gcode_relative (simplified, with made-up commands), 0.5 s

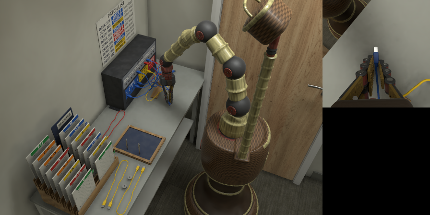R 453 -214 850, -12 21 -97, 86 50 1, 10. Camera 166 1292 2308, 15 -69 -71, -98 -22 0

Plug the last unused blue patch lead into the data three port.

G91 G1 X-15.1 Y43.7 Z87.7 A-0.2 B0.1 C-6.8 S0.0
